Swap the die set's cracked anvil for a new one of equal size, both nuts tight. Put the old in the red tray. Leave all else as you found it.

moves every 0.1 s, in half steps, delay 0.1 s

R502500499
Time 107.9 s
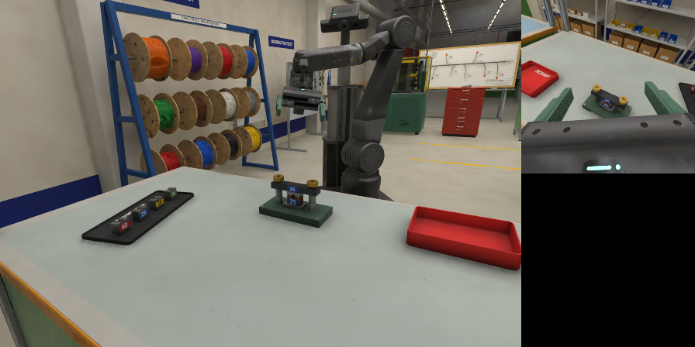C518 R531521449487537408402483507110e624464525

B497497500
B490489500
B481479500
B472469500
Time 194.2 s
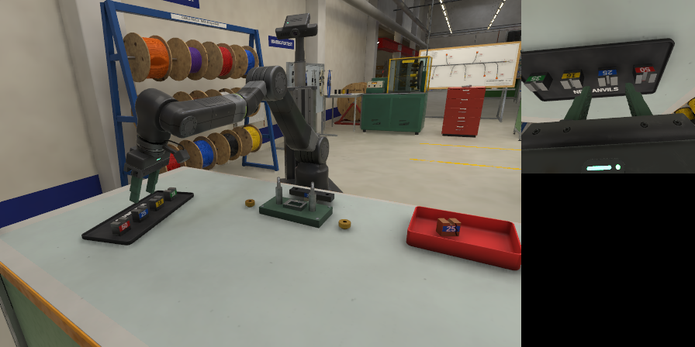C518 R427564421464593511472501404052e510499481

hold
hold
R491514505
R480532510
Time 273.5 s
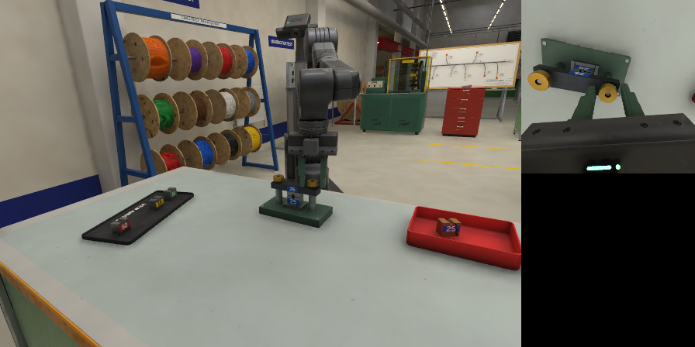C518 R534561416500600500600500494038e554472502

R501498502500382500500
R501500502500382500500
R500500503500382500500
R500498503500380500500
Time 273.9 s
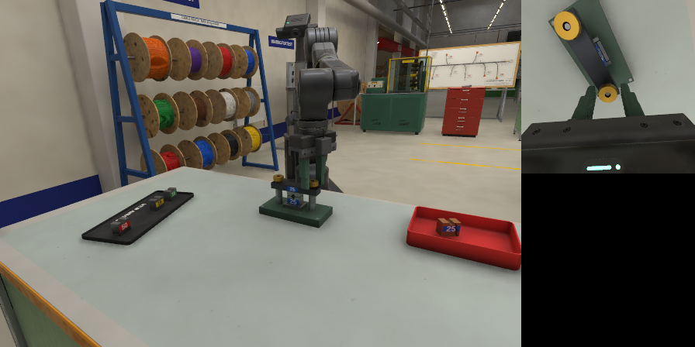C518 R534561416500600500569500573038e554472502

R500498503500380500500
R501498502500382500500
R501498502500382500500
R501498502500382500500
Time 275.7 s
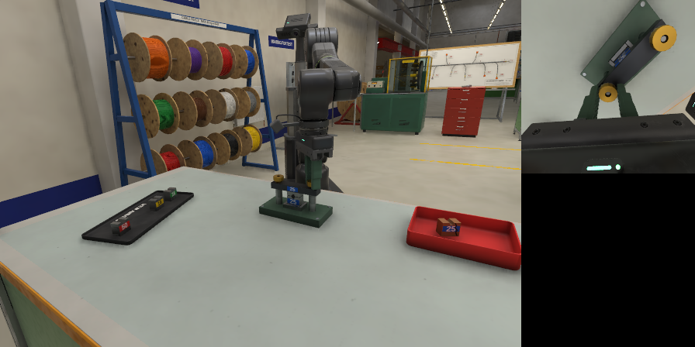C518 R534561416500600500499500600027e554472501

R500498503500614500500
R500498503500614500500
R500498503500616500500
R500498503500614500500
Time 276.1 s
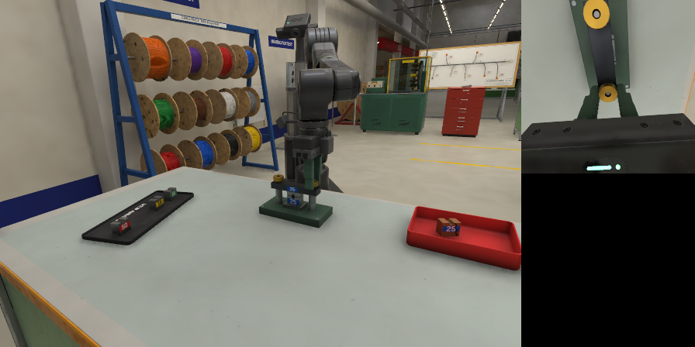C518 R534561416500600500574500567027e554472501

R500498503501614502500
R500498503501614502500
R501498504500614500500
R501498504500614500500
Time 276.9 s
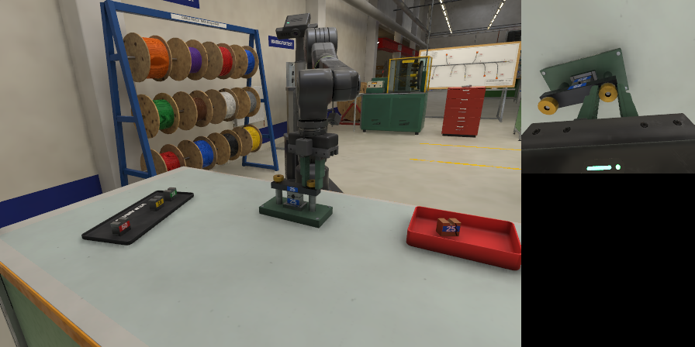C518 R534561416500600500557500418027e554472502

R502498503501614502500
R502498503501614502500
R502498503500614500500
R502498503500614500500
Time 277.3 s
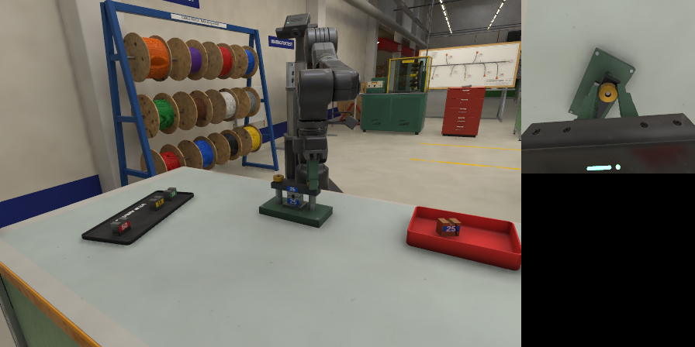C518 R534561416500600500476500403027e554472502

R502498503500614500500
R501498502500614500500
R501498502500610500500
R501498502500592500500
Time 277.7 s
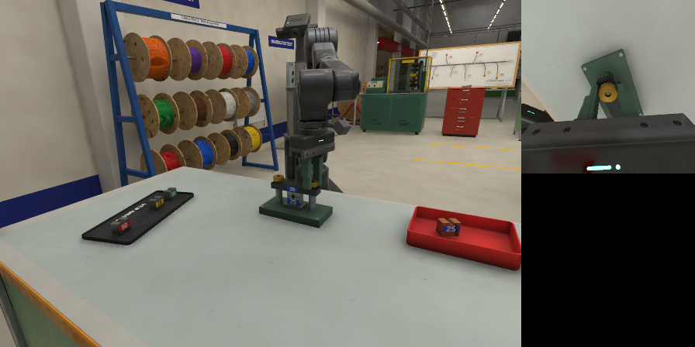C518 R534561416500600500413500451027e554472501

R501498502500568500500
R501500502500538500500
hold
hold
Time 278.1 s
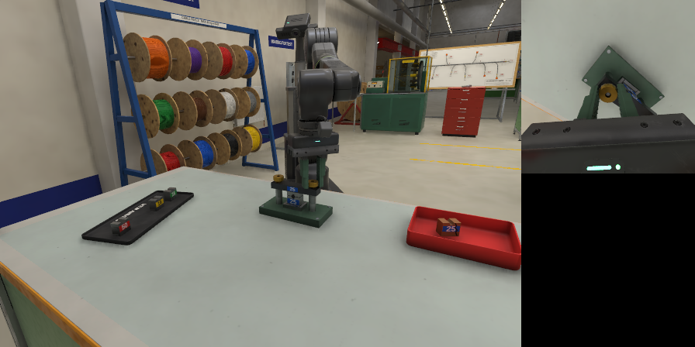C518 R534561416500600500402500481027e554472501

R500500503500502500517
hold
hold
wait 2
R501498502
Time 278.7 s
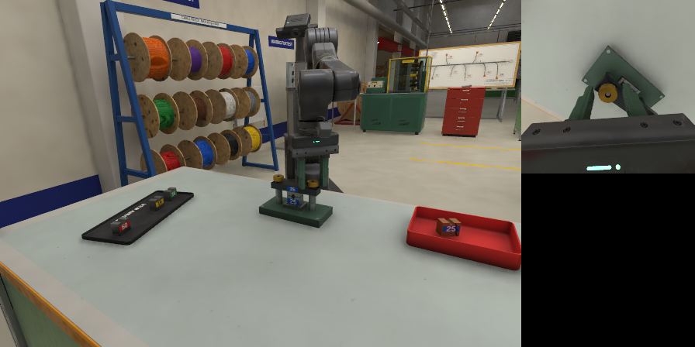C518 R534561416500600500402500481044e554472501

hold
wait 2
R500480503
R501460504498498501500
R501440507494492502500
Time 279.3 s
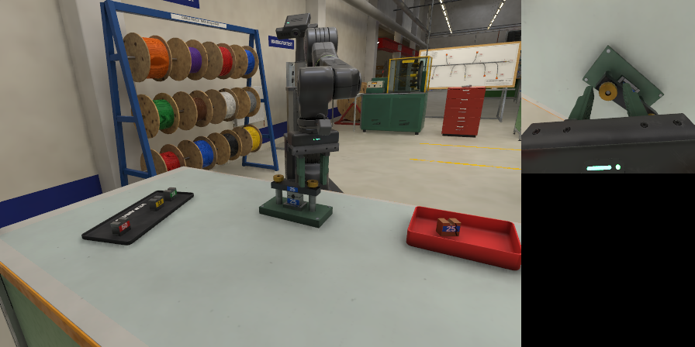C518 R534557416500600500402500481044e554472503

R504428515490482503536
R506428531481468505500
R510438548476456508500
R511456563474452512500
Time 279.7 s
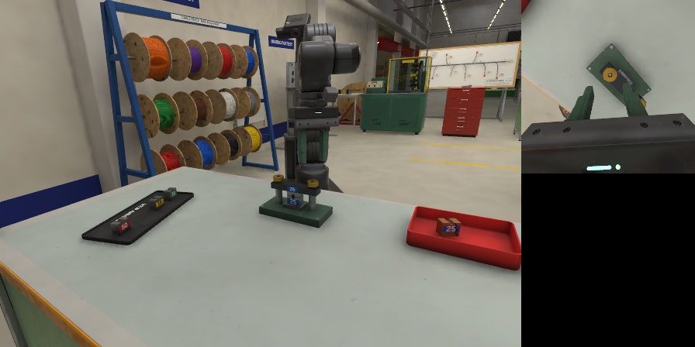C518 R535543422497599487409492460044e555466519

R512476564475454514500
R509490551480464510500
R506496534486476508500
R502500516494488505500
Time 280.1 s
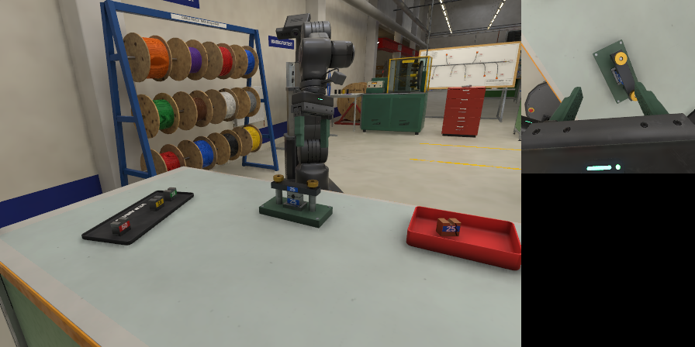C518 R537540433495596471424478439080e556462538

R502500506
hold
hold
hold
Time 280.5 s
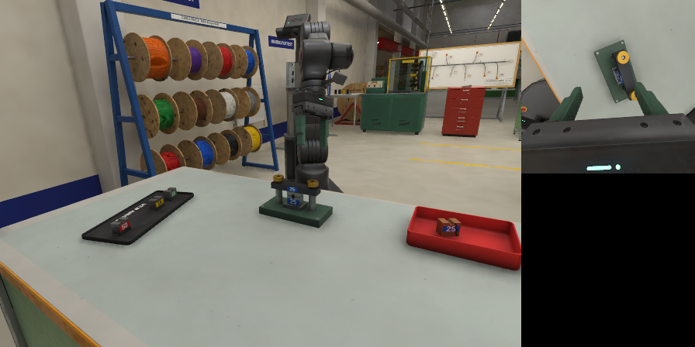C518 R537540434495595470425477438080e556462539

hold
R500500500
hold
hold
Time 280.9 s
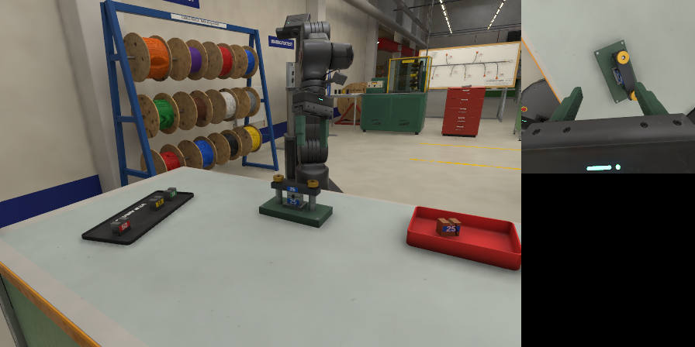C518 R537540433495595470425477438080e556462539

hold
hold
hold
hold
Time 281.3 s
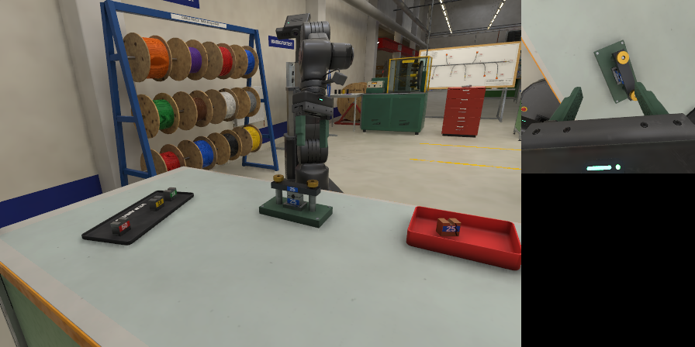C518 R537540433495595470425477438080e556462539

done
